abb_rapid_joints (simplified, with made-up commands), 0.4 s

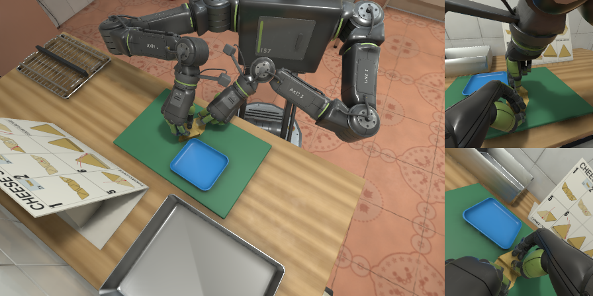R joints 93 61 -75 131 65 -101 84, 419 -243 43, -1 0 -100, 94 -33 -1, 6, tips 15 37 125, 24 57 126, 6 57 125, -10 40 66, -21 39 60. L joints 75 5 -78 118 33 -74 103, 350 -208 30, -7 -61 -79, -94 30 -15, 2, tips 15 -38 123, 24 -55 124, 6 -55 124, -10 -41 61, -22 -40 55. Torso joints 284. Base. Camera 753 -46 632, -44 -12 -89, -19 98 -4
T_ROB_R: MoveAbsJ [92.6,60.7,-74.9,131.5,65.4,-100.9,83.7], v10, fine, tool0;
T_ROB_R: g_MoveTo 5.7;
T_ROB_R: Set_thumb [15.1,36.5,124.7];
T_ROB_R: Set_index [23.7,57.1,125.8];
T_ROB_R: Set_middle [6.4,57.4,124.9];
T_ROB_R: Set_ring [-9.6,40.4,65.7];
T_ROB_R: Set_little [-21.4,39.0,59.6];
T_ROB_L: MoveAbsJ [74.7,4.9,-78.3,117.8,33.0,-73.5,103.0], v10, fine, tool0;
T_ROB_L: g_MoveTo 1.9;
T_ROB_L: Set_thumb [15.2,-37.9,122.9];
T_ROB_L: Set_index [23.7,-54.9,124.2];
T_ROB_L: Set_middle [6.2,-54.9,123.6];
T_ROB_L: Set_ring [-10.3,-41.2,60.8];
T_ROB_L: Set_little [-21.6,-40.2,55.0];
Set_torso [284.2];
Set_base [0.0,0.0,0.0];

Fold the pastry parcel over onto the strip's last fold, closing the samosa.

T_ROB_R: MoveAbsJ [90.8,66.7,-72.1,127.5,69.7,-87.0,59.8], v60, fine, tool0;
T_ROB_R: g_MoveTo 5.9;
T_ROB_R: Set_thumb [15.2,36.2,124.9];
T_ROB_R: Set_index [23.8,57.5,125.4];
T_ROB_R: Set_middle [6.3,57.0,125.1];
T_ROB_R: Set_little [-20.9,39.0,59.5];
T_ROB_L: MoveAbsJ [74.5,4.9,-78.6,117.6,33.0,-73.6,103.0], v10, fine, tool0;
T_ROB_L: g_MoveTo 2.4;
T_ROB_L: Set_thumb [15.2,-38.1,122.9];
T_ROB_L: Set_index [23.4,-55.1,124.9];
T_ROB_L: Set_middle [5.8,-55.2,123.9];
T_ROB_L: Set_ring [-10.5,-41.4,60.6];
T_ROB_L: Set_little [-21.1,-39.7,55.7];
Set_base [0.1,0.0,0.0];
